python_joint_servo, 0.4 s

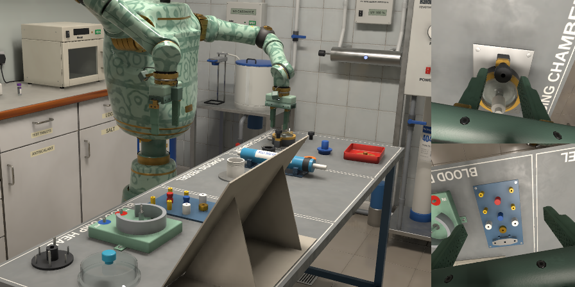R joints 6 121 -28 120 125 -62 33, 308 -479 225, 0 0 -100, 0 100 0, 110. L joints 87 48 -108 106 -126 82 -64, 426 233 94, -1 0 -100, -98 20 1, 44. Torso joints 390. Base. Camera 1057 -1883 601, -38 89 -26, 92 40 3
right.servo_j([0.096, 2.109, -0.495, 2.094, 2.177, -1.087, 0.571])
right.gripper.move(0.110)
left.servo_j([1.516, 0.835, -1.878, 1.858, -2.193, 1.440, -1.110])
left.gripper.move(0.044)
torso.move(0.390)
base.move(0.000, 0.000, 0.000)

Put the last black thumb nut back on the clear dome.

left.servo_j([1.480, 0.935, -1.747, 1.803, -2.192, 1.545, -0.500])
